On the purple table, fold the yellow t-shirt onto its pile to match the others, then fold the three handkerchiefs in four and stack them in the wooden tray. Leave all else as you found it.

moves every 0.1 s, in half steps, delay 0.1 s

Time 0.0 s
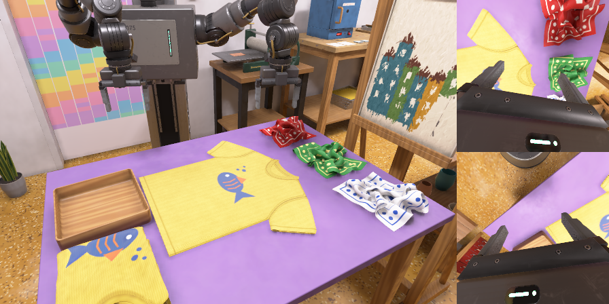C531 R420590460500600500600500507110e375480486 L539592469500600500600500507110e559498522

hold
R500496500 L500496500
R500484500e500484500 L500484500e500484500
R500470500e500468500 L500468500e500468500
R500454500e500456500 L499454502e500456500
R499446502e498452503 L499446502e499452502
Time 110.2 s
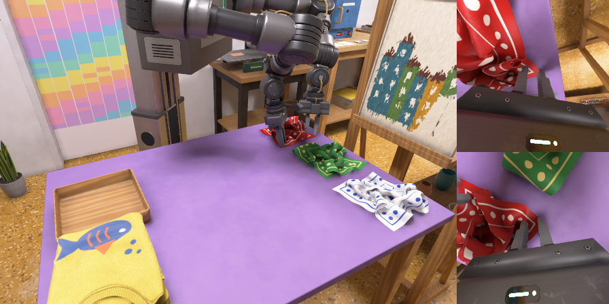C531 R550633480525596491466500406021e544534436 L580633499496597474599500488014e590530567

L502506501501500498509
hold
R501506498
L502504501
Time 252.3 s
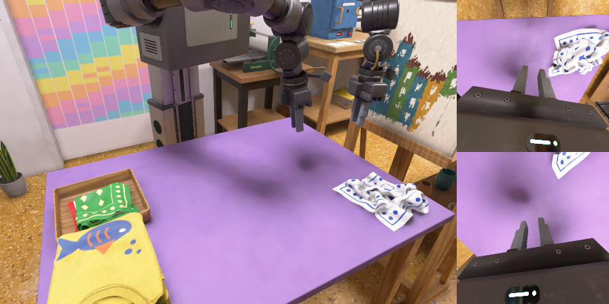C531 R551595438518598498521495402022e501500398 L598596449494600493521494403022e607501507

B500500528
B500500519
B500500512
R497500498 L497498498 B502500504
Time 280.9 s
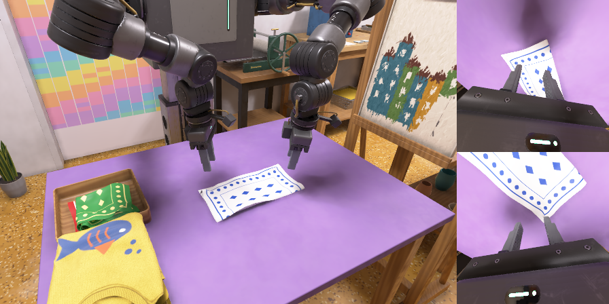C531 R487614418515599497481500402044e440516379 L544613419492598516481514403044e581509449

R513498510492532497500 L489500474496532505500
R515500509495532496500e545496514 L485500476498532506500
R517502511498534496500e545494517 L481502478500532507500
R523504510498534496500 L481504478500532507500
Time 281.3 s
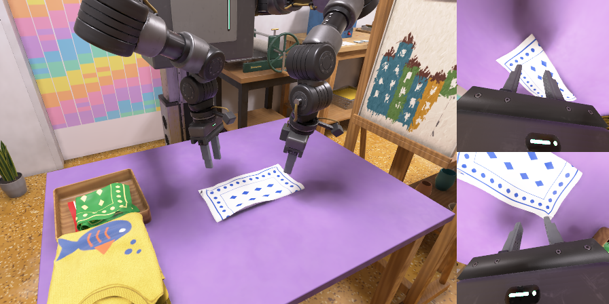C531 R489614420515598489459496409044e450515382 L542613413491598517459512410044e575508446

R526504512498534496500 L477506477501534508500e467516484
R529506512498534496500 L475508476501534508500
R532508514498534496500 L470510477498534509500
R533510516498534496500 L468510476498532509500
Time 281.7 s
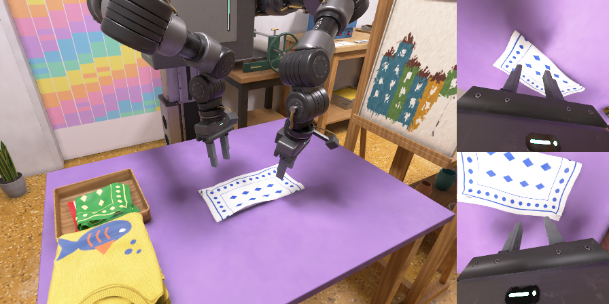C531 R495615422515598484437497422044e459516386 L537615408490598519437509422044e568511443

R535510517499534494500 L467512477500532507500e457526484
R539512515499534494500 L464516478500534507500e453536486
R540512513498532496500 L463518476500532507500e447536487
R536512512500528497500 L466516479500528507500e450534487
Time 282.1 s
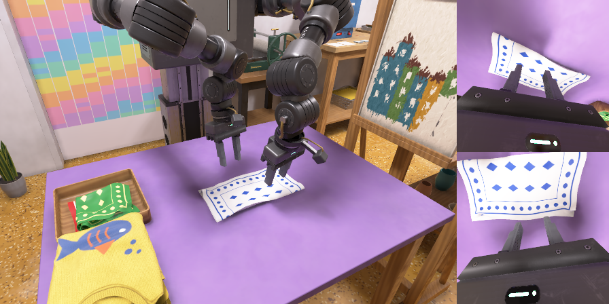C531 R503618425514597480420499440044e469518392 L530617403489597521420504440044e558515440

R531512512500524497500 L471514482500524507500e455528490
R524510508500518497500 L477512490499518504500e466520494
R518506506498512499500 L483508492500512503500
R509502502498508499500 L491504495499506502500
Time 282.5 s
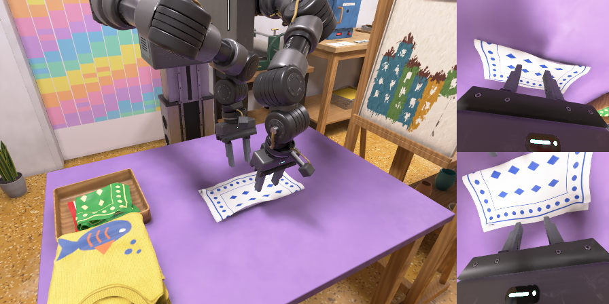C531 R508620428512597478412500453044e476521397 L524620400488597523412501453044e549521438

hold
R500500500 L500500500500500500500
hold
L500500500
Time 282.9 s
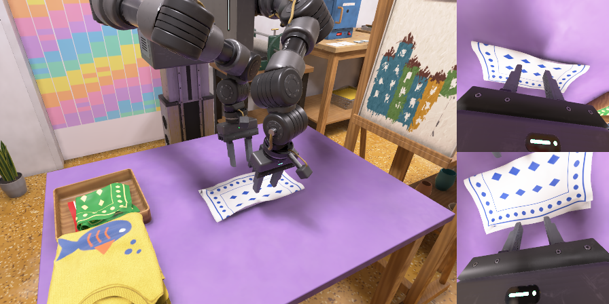C531 R509620428512597477410500455044e477521398 L524621400488597523411500454044e547522437

hold
R498506499 L500504503
R500512497 L499510504
R501518496 L496518505
R502522494500498500500 L495524504
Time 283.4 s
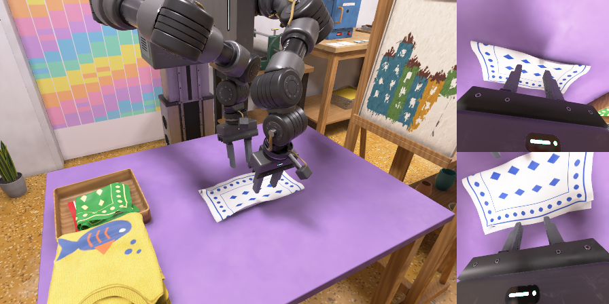C531 R509621428512597477411500455044e477522398 L524621400488597523411500454044e547523437

R502530491 L494530505e493532502
R502534491 L495532506e493536502
R500532493 L494530508
R502526494 L495526506
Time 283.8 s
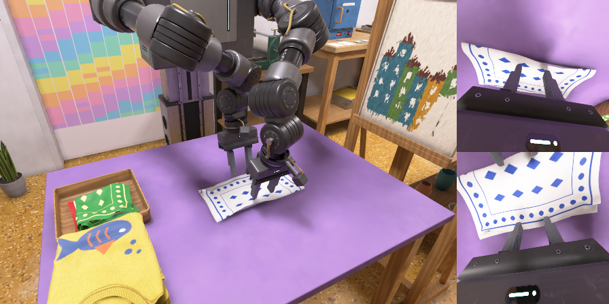C531 R510627426512597477411500455044e476527398 L522627401488596524411500454044e546528438

R501520496 L496520505500502500500
R501514496 L498514503
L497508500
hold
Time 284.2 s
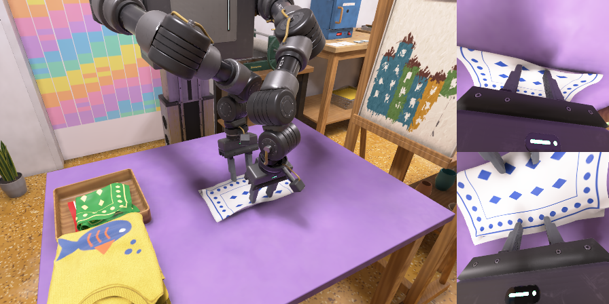C531 R510632425512597477411500454044e475531398 L522632402488596524411500455044e544532438

hold
hold
R500502500
R500504500 L499502502
R500504500 L499504502
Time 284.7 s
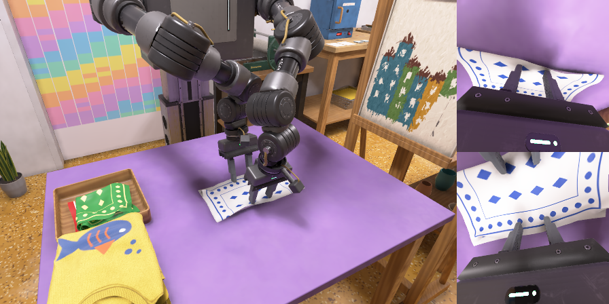C531 R510632425512597477411500454044e475531398 L522632402488596524411500455044e544532438

R501504498 L500506503
R501506498 L500506503
L499506502
L499506502
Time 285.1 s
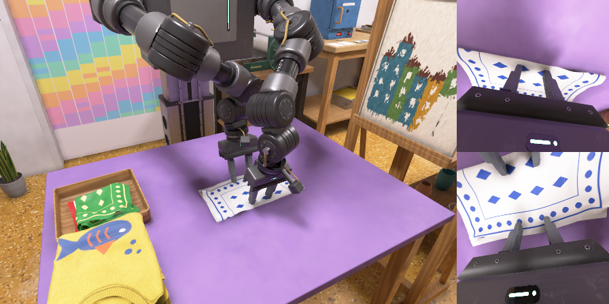C531 R510633425512597477411500454044e475532398 L521633402488597524411500455044e544533438

L499508502500500500500
R501506498500500500493 L499506502500500500493
L500506500
R500504500
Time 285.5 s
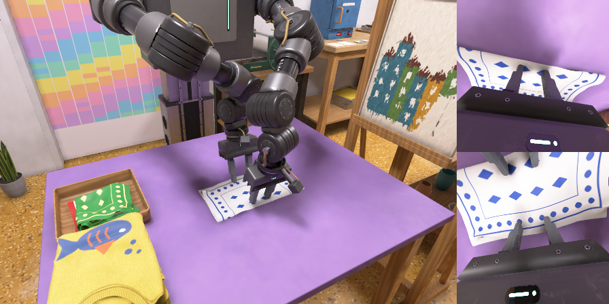C531 R510633425512597477411500454040e475532398 L521633403488597523411500455037e544533438

hold
R501506498502500501496 L500506500500500500496
hold
hold
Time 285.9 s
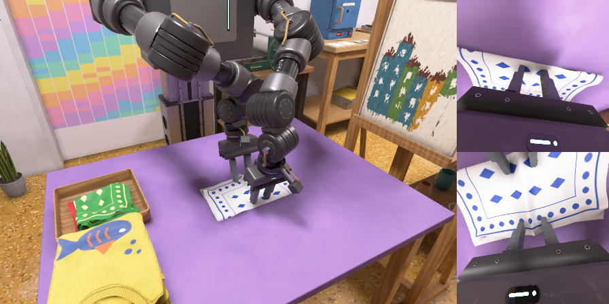C531 R510633425511597477411500454034e475532398 L521633402488597523411500455033e544533438

hold
R498504499500500500494 L500506500500500500494
hold
R498506499
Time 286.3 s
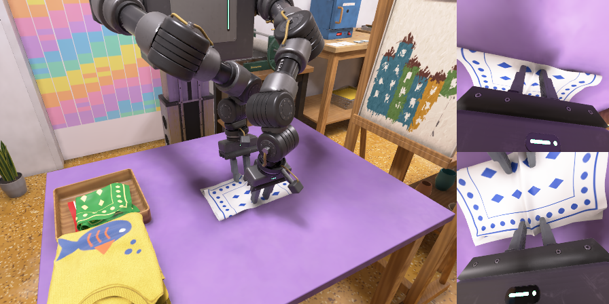C531 R510633425512597477411500454028e475532398 L521633402488597523411500455028e544533438

hold
R500506500500500500496 L501506498500500500495
hold
hold
hold
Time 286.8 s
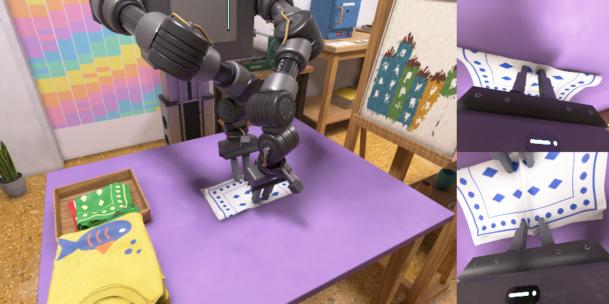C531 R510633425512597477411500454024e475532398 L521633402488597523411500455023e544533438

R500504500500500500494 L500506500500500500495
hold
R498506499
hold
R498506499502500501495 L501506498500500500494
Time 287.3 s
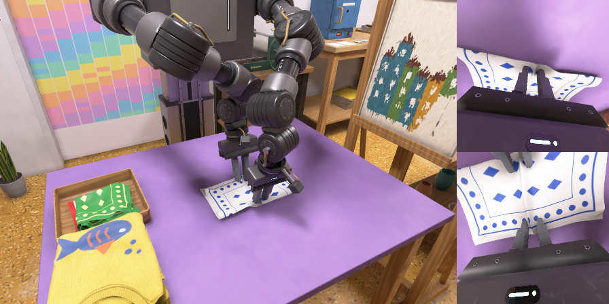C531 R510633425512597477411500454019e475532398 L522633402489597523411500455019e544533438

hold
R500506500
L498506499
R500506500500502500494 L498506499500500500494
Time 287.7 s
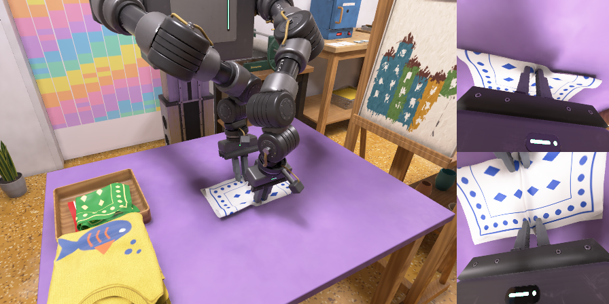C531 R510633425512597477411500454014e475532398 L522633402489597523411500455013e544533438

hold
R500506500500500500497 L500506500500500500497
hold
R498506499500500500497
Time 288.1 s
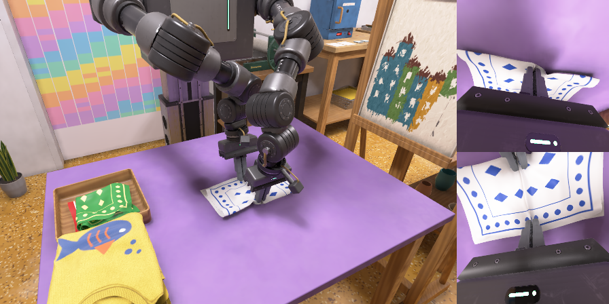C531 R510633425512597477411500454003e475532398 L521633402489597523411500455003e544533438

hold
L500506500500500500497
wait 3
R498500499 L500500500
R498492499 L500492500
R500482500502498501500 L501482498
R500472500 L500472500502498501500
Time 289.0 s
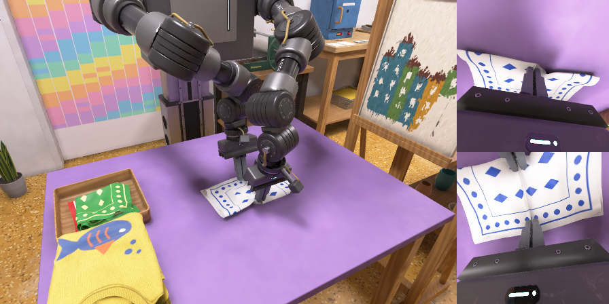C531 R510632425512597477411500455002e475531398 L521633402489597523411500455003e545532438

R500464500 L500462503
R500458500 L502456501
R500456500500498500500 L503452500499498502500
R498456499500496500500 L502454501500496500500
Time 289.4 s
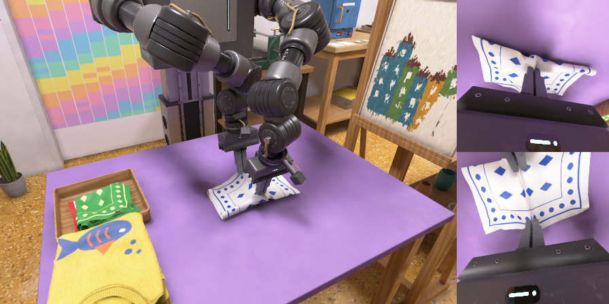C531 R510625425512597477411500454002e475526397 L522625402488597523411500454002e548527438

R498454499500494500500 L502454501500494500500
R498454499500494500500 L500454503
R500460500500496500500 L503460502502496501500
R500468500502496501500 L503466502502496501500
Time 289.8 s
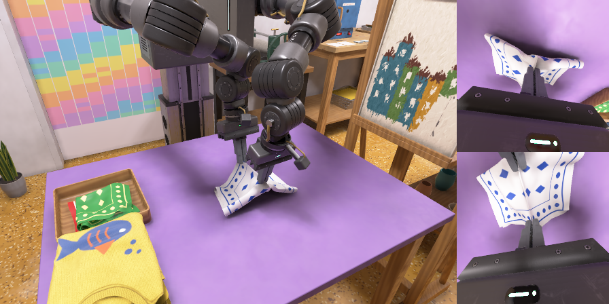C531 R510616424513597478413500451002e474518395 L522616402487597522413500451002e553520438

R500476500e502466501 L502476501500496500500
R500482500500498500500e505468504 L503482500
R500490500e502480504 L502492501500498500500
Re502496501
